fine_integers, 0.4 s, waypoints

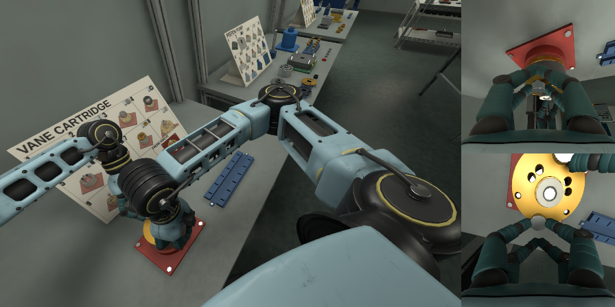R 301 -27 114, 0 0 -100, 68 -73 0, 17, tips 19 -16 130, 19 17 130, -19 6 130, -19 -4 131. L 412 21 105, -47 0 -88, -1 -100 0, 0, tips 19 3 130, 19 -6 131, -19 -16 131, -19 18 131. Base. Camera 118 -45 574, 53 -38 -76, -58 -81 0
30132,-2687,11415,29234,11430,-18,1735,1855,-1631,13044,1857,1724,12983,-1857,554,13024,-1857,-382,13052,41242,2102,10461,30448,-189,-7655,0,1857,302,12959,1857,-632,13054,-1857,-1608,13070,-1857,1758,13072,0,0,0

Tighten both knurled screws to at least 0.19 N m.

30149,-2652,11472,29241,11399,8,241,1890,673,11947,1757,-1876,10781,-1857,-2744,10521,-1857,3005,10365,41072,1496,10491,30776,-4743,-7666,0,1857,-1937,11501,1857,2688,10512,-1857,1995,10797,-1857,-1913,10823,-5,-30,-2
